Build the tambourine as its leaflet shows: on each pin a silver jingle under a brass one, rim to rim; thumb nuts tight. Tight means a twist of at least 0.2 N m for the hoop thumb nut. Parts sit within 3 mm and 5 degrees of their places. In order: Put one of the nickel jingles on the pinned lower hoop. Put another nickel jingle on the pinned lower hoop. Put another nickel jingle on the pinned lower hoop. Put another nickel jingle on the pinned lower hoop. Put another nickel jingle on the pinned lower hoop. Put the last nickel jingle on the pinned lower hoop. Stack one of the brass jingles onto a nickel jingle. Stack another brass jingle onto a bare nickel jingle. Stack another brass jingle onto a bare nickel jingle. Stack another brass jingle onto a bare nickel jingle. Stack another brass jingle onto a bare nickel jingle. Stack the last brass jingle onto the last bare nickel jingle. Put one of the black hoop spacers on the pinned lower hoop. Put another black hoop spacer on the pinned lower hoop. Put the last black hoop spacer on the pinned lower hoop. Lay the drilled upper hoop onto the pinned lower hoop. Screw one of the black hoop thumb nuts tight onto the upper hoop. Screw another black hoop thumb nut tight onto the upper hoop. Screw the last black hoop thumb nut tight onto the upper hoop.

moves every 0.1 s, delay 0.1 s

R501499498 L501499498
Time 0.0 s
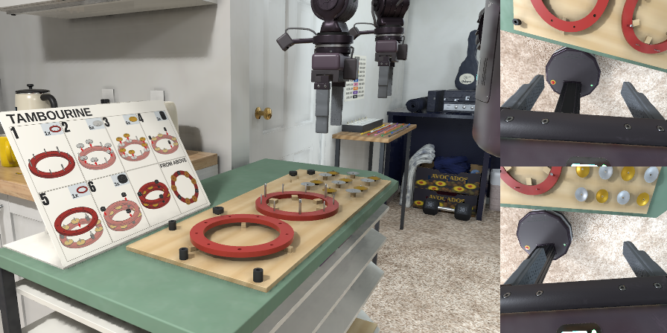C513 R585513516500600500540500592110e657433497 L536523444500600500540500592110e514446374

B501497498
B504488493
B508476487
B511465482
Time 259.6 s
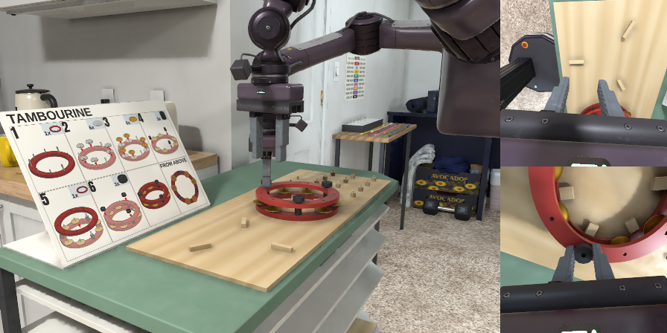C513 R511569513500600500485500401024e577473537 L508536435500600500423500564040e517446364

R502500500500555500500e499504499
R502500501500555500500e499502499
R502500501500555500500e498498497
R502500501500554500500
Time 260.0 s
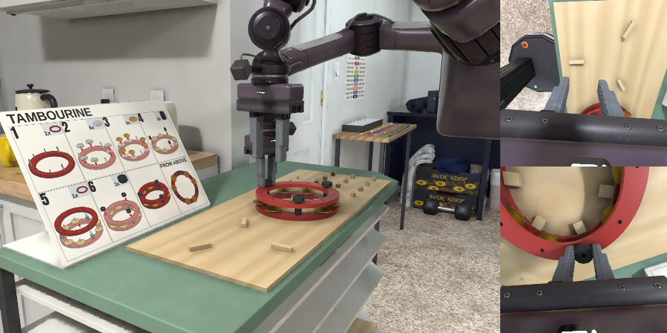C513 R511569513500600500416500445024e577474537 L508536435500600500423500564040e518446364

R502500501500554500500e498503498
R501500500500555500500e498499498
R501500500500555500500e498501498
R501500500500555500500e499501499
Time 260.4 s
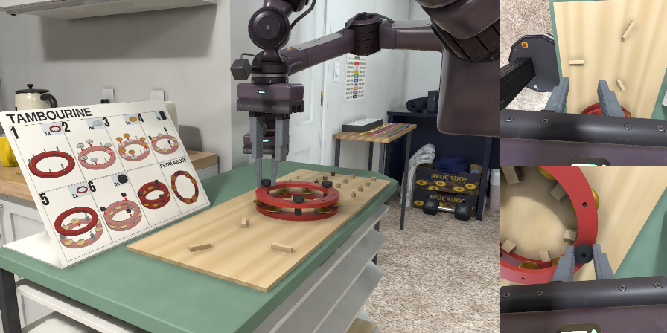C513 R511569513500600500403500525024e577474537 L508536435500600500423500564040e517446364

R502500500500555500500e499502499
R502500500500555500500e499500499
R502500500500555500500e499499499
R502500500500555500500e499502499
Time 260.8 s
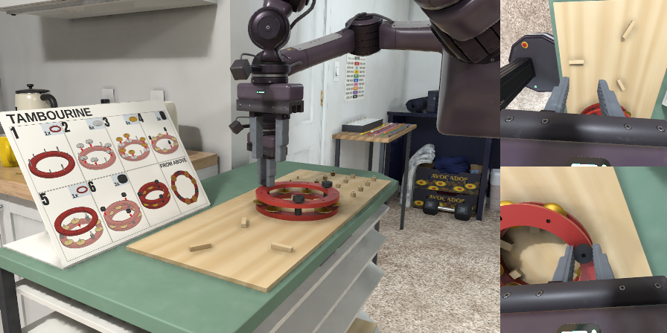C513 R511569513500600500454500589024e577474537 L508536435500600500423500564040e517446364

R502500500500555500500e499502499
R502500500500555500500
R502500500500555500500e499509499
R502500500500553500500
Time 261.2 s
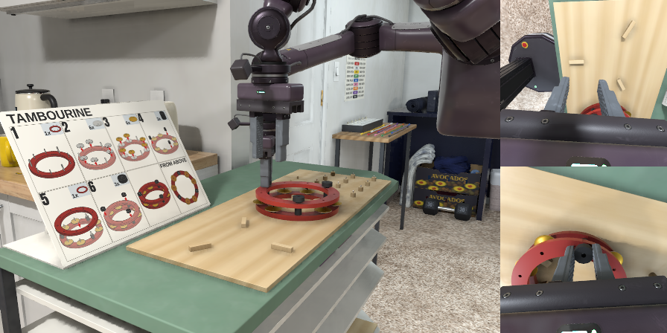C513 R511569513500600500536500593024e577475537 L508536435500600500423500564040e518446364

R502500500500536500500
R502500500500514500500
hold
hold
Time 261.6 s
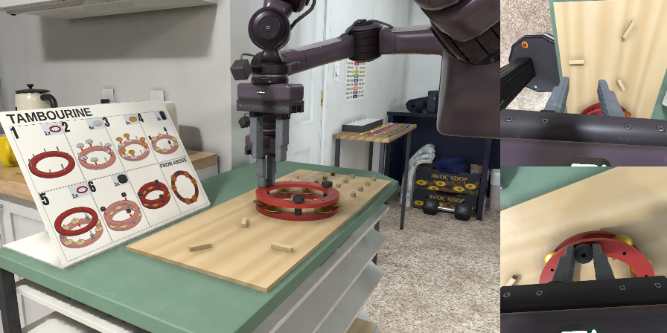C513 R511569513500600500571500570024e578478538 L508536435500600500423500564040e517446364

R502500500500500500514
R502500500500500500511
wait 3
R501499500
R501499500500491500500
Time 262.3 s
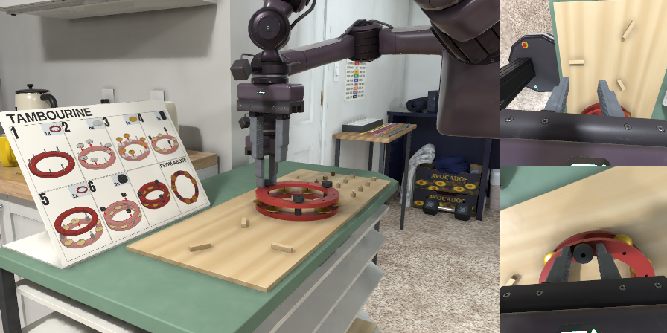C513 R512569513500600500571500570035e578478538 L508536435500600500423500564040e517446364

R501499500500470500500
R501499500500452501500
R501498501500446501500e498486496
R502499501500445500500
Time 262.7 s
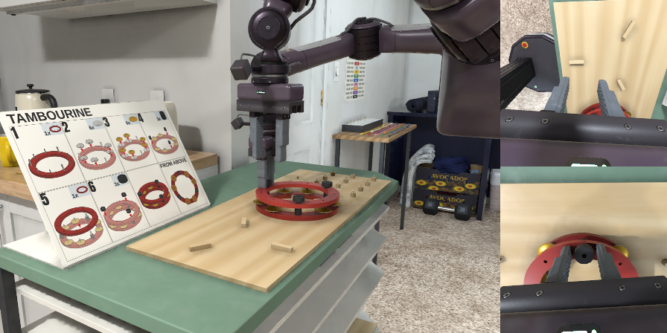C513 R511569513500600500537500593035e577476537 L508536435500600500423500564040e517446364

R502499500500445500500
R502499500500446500500e496487492
R501499500500445500500
R501499500500445500500
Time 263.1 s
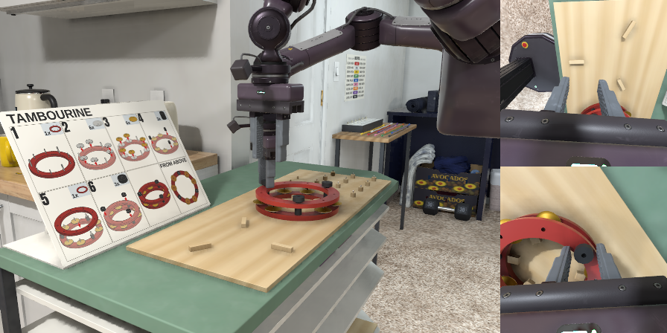C513 R511569513500600500456500590035e577469535 L508536435500600500423500564040e517446364

R502499500500446500500e497486491
R502499500500446500500
R502499501500445500500e498493494
R502499501500445500500e499500498
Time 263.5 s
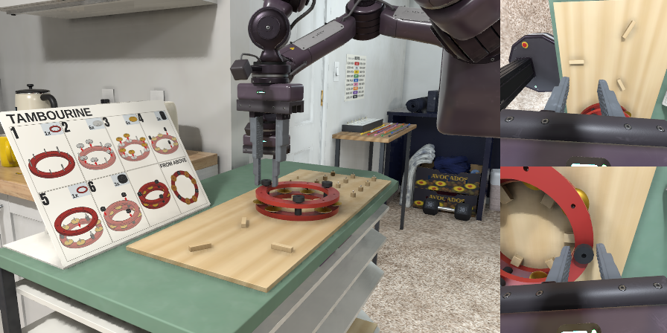C513 R511569513500600500404500527035e575463532 L508536435500600500423500564040e517446364

R501500500499446500500e499504500
R501499500499446500500e499504500
R502499500500445501500e499501499
R502499500500445501500e499499498
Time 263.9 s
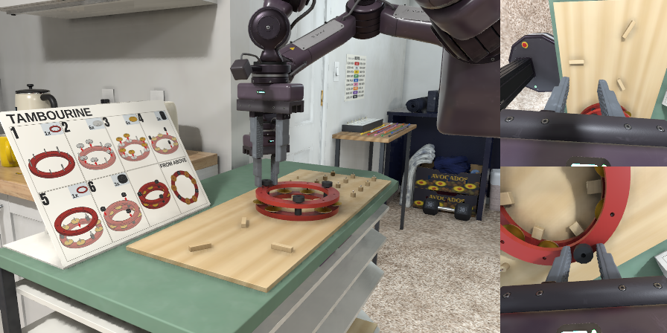C513 R511569513501600500415500447035e575463532 L508536435500600500423500564040e517446364

R501499500500445500500e499500498
R501500500500445500500e498503498
R502500500500445500500e498502498
R502499501500446500500e499500498
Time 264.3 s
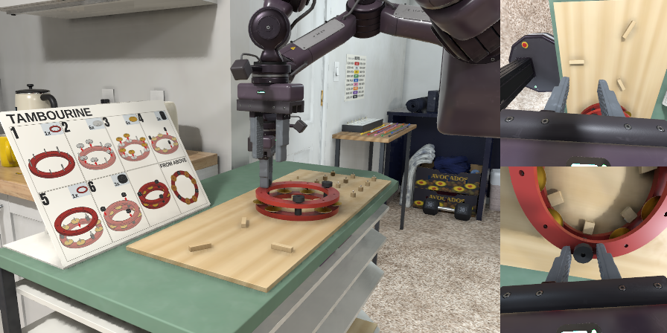C513 R511569513500600500483500401035e575462532 L508536435500600500423500564040e517446364

R502499501500446500500e499500498
R502499500500445500500e499504500
R501499500500445500500e499504500
R501500501500445500500e499500498
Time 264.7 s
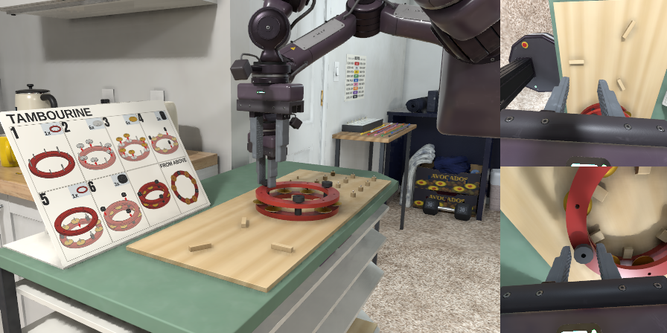C513 R511569513500600500562500421035e575462532 L508536435500600500423500564040e517446364

R501500500499445500500e498500497
R502499500500454500500
R502499500500476500500
R501499500500493500500
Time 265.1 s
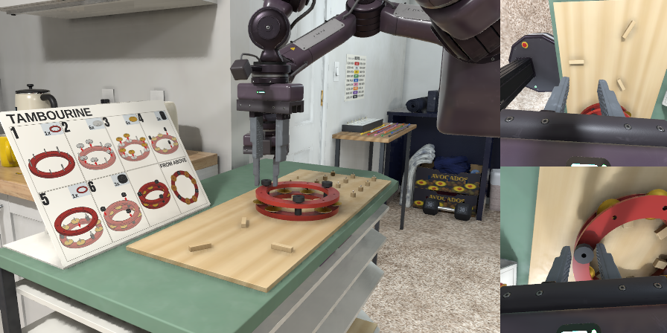C513 R511569513500600500599500488035e575461531 L508536435500600500423500564040e517446364

hold
R502499500500500500481
hold
hold
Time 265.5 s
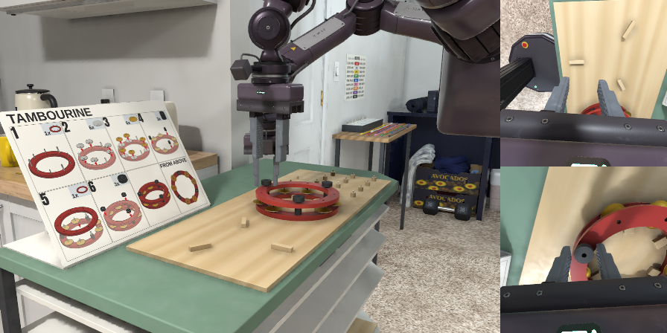C513 R511569513500600500600500495035e575461530 L508536435500600500423500564040e517446364

hold
hold
hold
R502500500500509501500
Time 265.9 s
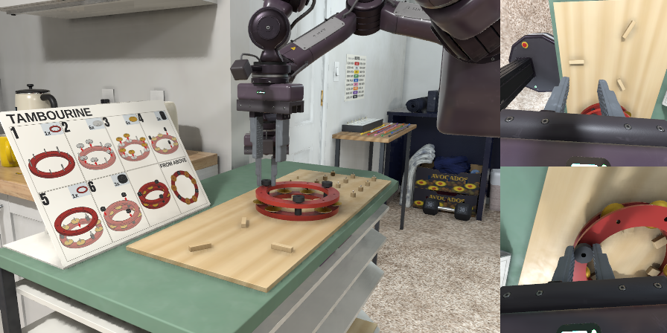C513 R511569513500600500600500495025e575461530 L508536435500600500423500564040e517446364

R501500500500531501500
R502500500500548500500
R502500500500554500500
R501500500500555500500
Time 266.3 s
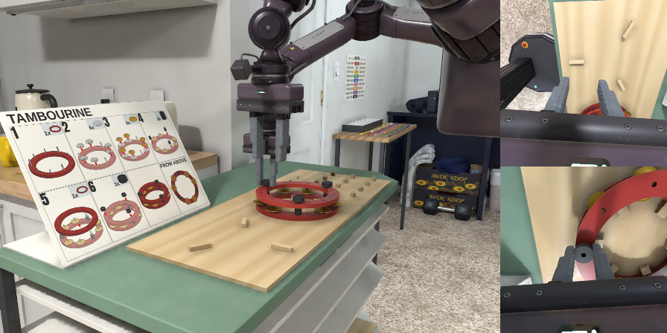C513 R511569513500600501584500446025e576464533 L508536435500600500423500564040e517446364

R501500500500555501500
R502500500500555501500
R502500500500555500500
R502500500499555500500
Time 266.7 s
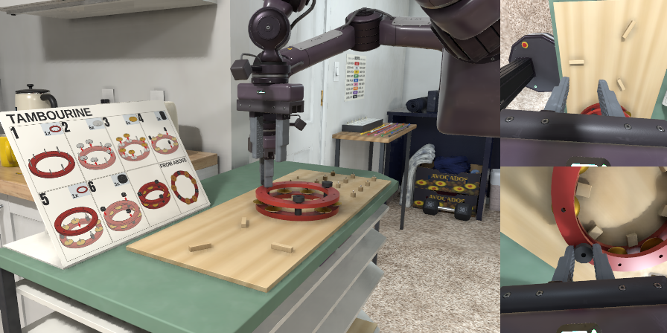C513 R511569513500600500516500401024e577471536 L508536435500600500423500564040e517446364

R501500500500554500500e499507500
R501500500500554500500e498501498
R501500500500555500500e499500499
R501500500500555500500e499500499
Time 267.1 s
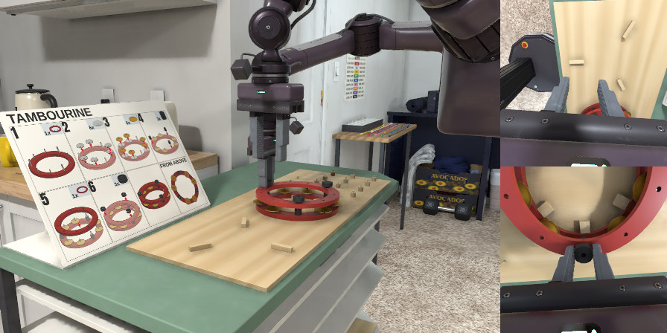C513 R511569513500600500437500422024e577474537 L508536435500600500423500564040e517446364

R501500500500555500500e499499499
R501500500500555500500e499500499
R501500500500554500500e499501499
R501500500500555500500e499502499
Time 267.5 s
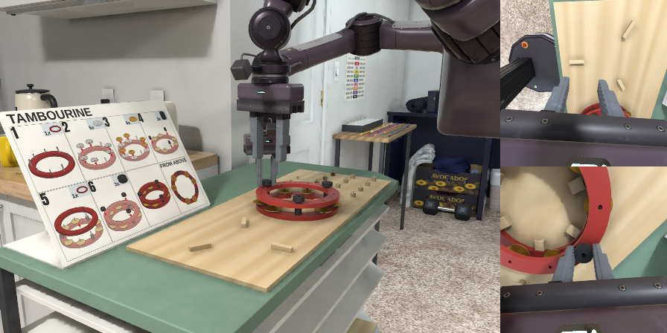C513 R511569513500600500400500494024e577474537 L508536435500600500423500564040e517446364

R501500500500555500500e499502499
R501500500500555500500e499502499
R501500500500555500500e499501499
R501500500500555500500e498499497
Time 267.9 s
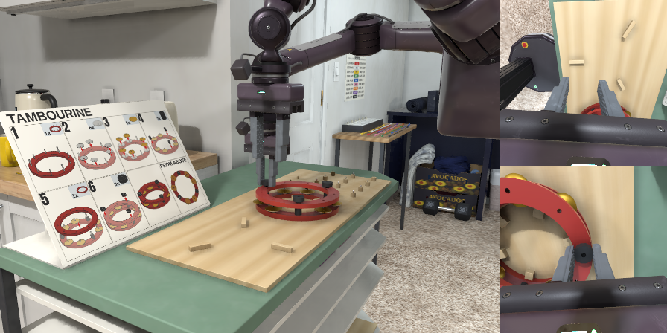C513 R512569513500600500429500571024e577474537 L508536435500600500423500564040e518446364

R501500500500555500500e498499497
R501500500500555500500e498503498
R501500500500555500500e498502498
R501500500500555500500
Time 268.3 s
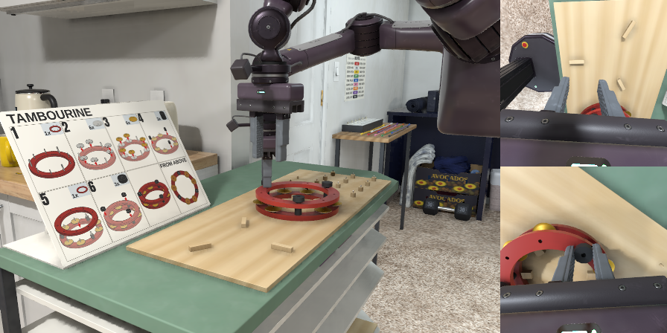C513 R511569513500600500505500600024e577474537 L508536435500600500423500564040e517446364

R501500500500554500500e500512501
R501500501500546500500
R501500501500525500500
hold
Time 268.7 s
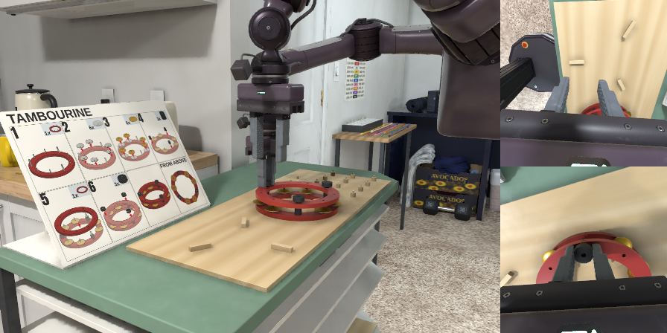C513 R511569513500600500570500572024e577477538 L508536435500600500423500564040e518446364

hold
R502500501500500500514
R502500501500500500511
hold
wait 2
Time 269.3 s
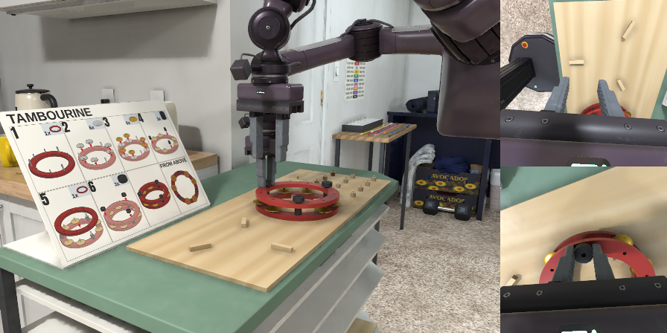C513 R511569513500600500571500570030e578478538 L508536435500600500423500563040e518446364

hold
R501499499500498500500
R501499499500481500500
R502499500500459501500e498489497
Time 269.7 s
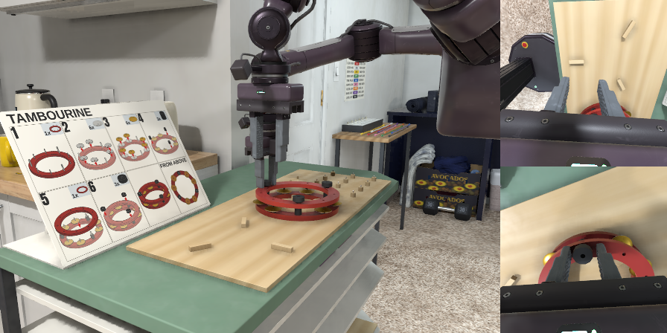C513 R511569513500600500571500571035e577478538 L508536435500600500423500564040e518446364

R502498500500448501500
R502499501500446500500
R502500500500445500500e496488492
R501499500500445500500
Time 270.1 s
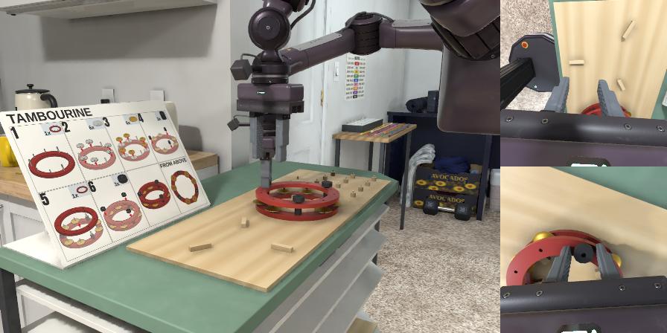C513 R512569513500600500507500600035e577473537 L508536435500600500423500564040e517445364

R501498500500445500500
R501498500500445500500e497484491
R502500501500445500500
R502500500500446500500
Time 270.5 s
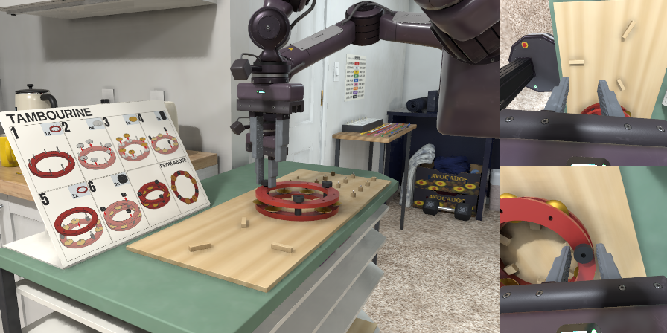C513 R511569513500600500430500572035e576466534 L508536435500600500423500564040e517446364

R502499500500446500500e498495495
R501499500500445501500e499501499
R502500500499445500500e499502499
R502499500500446500500e499502499
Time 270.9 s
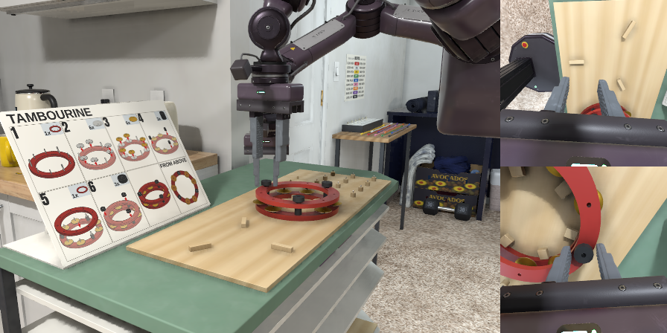C513 R511569513500600500400500496035e575463532 L508536435500600500423500564040e517446364

R501499501500446500500e499502499
R502500500500445500500e498502498
R502499500500445500500e499502499
R501499500500445500500e499502499
